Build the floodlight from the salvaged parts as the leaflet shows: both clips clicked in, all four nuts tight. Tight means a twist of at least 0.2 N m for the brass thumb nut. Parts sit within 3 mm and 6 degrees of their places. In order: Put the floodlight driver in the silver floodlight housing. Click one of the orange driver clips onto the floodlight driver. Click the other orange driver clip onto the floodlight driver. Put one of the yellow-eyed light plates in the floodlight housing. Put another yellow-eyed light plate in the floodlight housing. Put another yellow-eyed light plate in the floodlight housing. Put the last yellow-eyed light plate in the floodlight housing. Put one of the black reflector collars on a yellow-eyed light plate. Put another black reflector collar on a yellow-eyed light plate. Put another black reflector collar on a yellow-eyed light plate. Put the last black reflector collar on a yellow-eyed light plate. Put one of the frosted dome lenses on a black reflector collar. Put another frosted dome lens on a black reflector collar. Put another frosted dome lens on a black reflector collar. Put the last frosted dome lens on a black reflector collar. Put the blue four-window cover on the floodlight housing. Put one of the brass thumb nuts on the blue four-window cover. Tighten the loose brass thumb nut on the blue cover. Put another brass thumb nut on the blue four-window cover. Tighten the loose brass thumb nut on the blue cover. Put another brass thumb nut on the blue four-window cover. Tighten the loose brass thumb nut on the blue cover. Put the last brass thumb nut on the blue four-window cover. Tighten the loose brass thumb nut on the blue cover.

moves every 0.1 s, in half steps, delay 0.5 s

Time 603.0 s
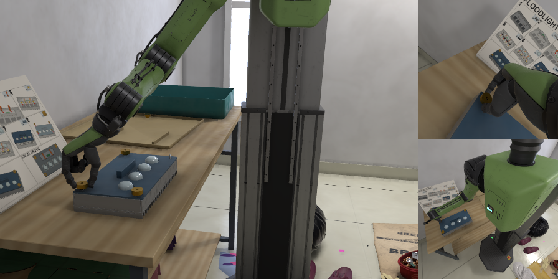C516 R427597488501600499400501503011t514528624i516565625m507545570r490541562e464535560

Rt483506500i515495500
Rt486508500i513493500
Rt494509499i505492499
Rt503510499i498490498
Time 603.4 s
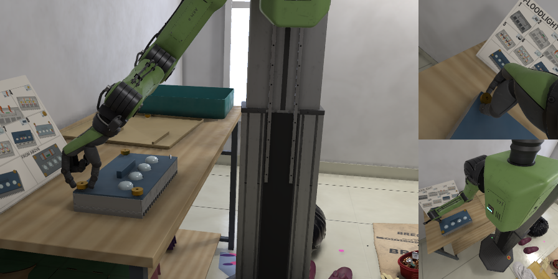C516 R427597487501600499400501503017t517525624i515569625m507545570r490541562e464535560

Rt508510499i494489498
Rt509506500i495493499
R500500500i495494498
Rt509504499i495495497
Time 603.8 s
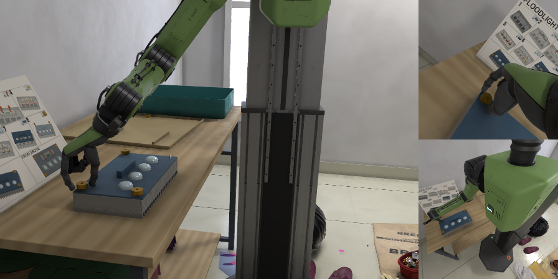C516 R427597488501600499400501503009t499530624i532564625m507545570r490541562e464535560

Rt509505498i494495497
Rt511505498i494495497
Rt511506498i493494498
Rt511507498i493493498
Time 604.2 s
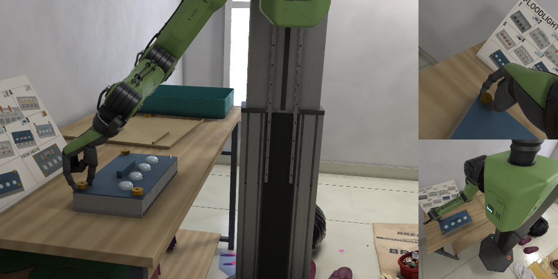C516 R427597488501600499400501503002t501535624i529559625m507545570r490541562e464535560

Rt511509498i494492498
Rt509510497
Rt505500500i498501500
Rt503497499i499504500
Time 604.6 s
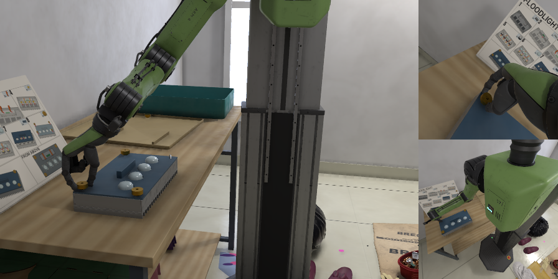C516 R427597488501600499400501503008t506531624i524562625m507545570r490541562e464535560

Rt502496500i499505500
Rt498497500i502504500
Rt490499500i508501500
Rt484504500i514496500
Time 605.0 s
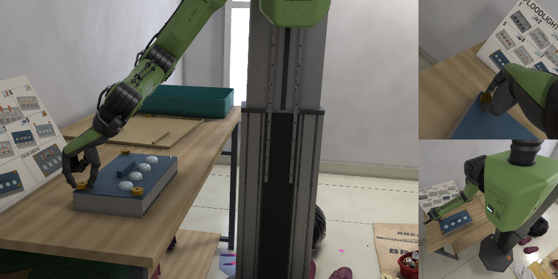C516 R427597488501600499400501503012t515528624i515565625m507545570r490541562e464535560

Rt484508500i515493500
Rt491509499i509492499
Rt500509499i500491498
Rt507510499i495490498
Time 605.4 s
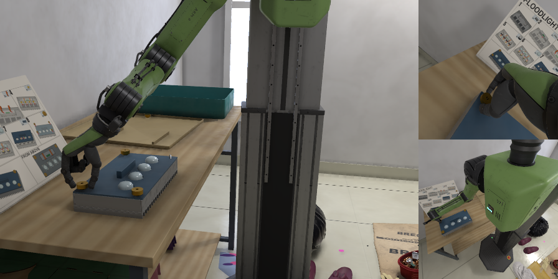C516 R427597487501600499400501503018t515524624i516570625m507545570r490541562e464535560

Rt508510499i494490498
Rt508505500i495494499
Rt509505500
Rt510504499i495495497
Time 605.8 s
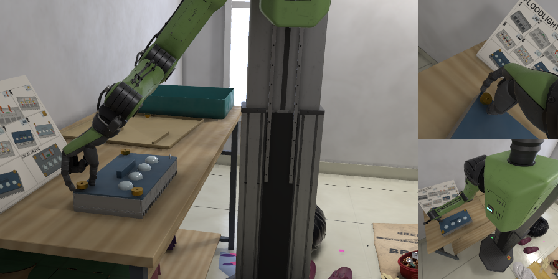C516 R427597488501600499400501503006t498532624i532562625m507545570r490541562e464535560

Rt511505498i494495497
Rt511505498i493495497
Rt511507498i492494498
Rt511508497i494493497
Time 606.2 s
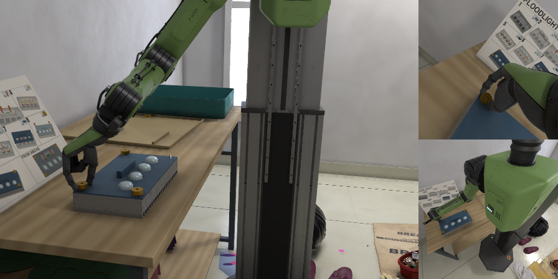C516 R427597488501600499400501503002t502535624i528559625m507545570r490541562e464535560

Rt510509497i496492498
Rt508510497i498491498
Rt504499500i498503500
Rt502496500i498506500
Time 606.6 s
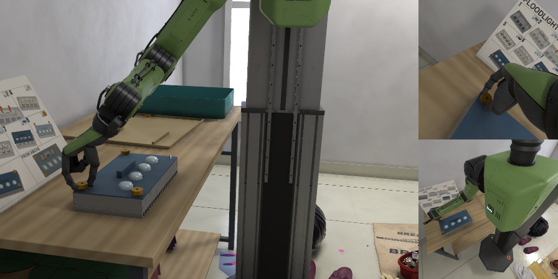C516 R427597488501600499400501503009t508530624i522563625m507545570r490541562e464535560

Rt500496500i500505500
Rt493498500i505503500
Rt486502500i512498500
Rt483506500i515494500
